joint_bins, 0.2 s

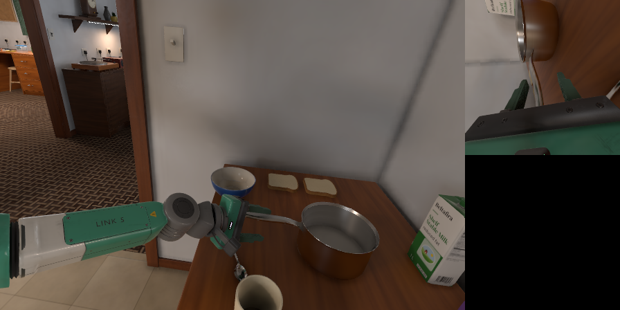R joints 42 82 -104 87 21 -16 -40, 717 113 77, 80 48 -36, -16 -42 -89, 58. Torso joints 306. Base. Camera 672 -345 477, -8 90 -43, 99 12 7

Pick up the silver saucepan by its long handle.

112 122 129 88 132 173 128 116 128 128 128 128
